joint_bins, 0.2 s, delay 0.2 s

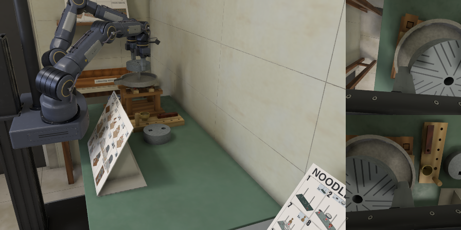R joints -47 76 -13 31 -3 88 36, 518 202 292, 0 -3 -100, 11 -99 3, 0. L joints 25 28 18 85 -32 69 10, 497 359 295, 0 2 -100, 12 -99 -2, 0. Torso joints 584. Base. Camera 118 -1372 726, 32 86 -41, 94 -34 1

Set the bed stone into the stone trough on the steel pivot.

127 127 126 131 126 128 128 0 130 127 129 131 131 124 127 1 128 128 128 128
